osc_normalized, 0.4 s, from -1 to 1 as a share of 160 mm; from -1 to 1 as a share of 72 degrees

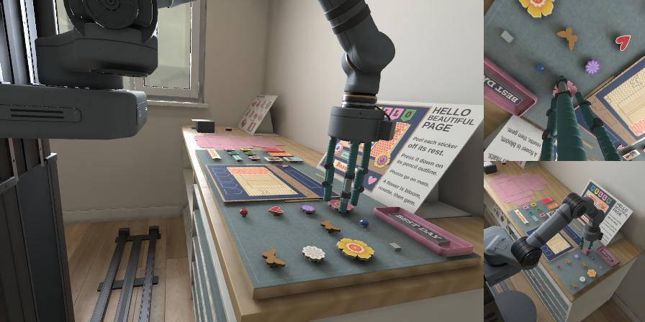R 578 -109 43, -1 0 -100, -100 -1 1, 50. Base. Camera 218 -561 251, 26 93 -25, 97 -25 7

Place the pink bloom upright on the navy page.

[-0.008, 0.029, 0.140, 0.001, -0.002, 0.308, 0.29, 0.000, 0.000, 0.000]
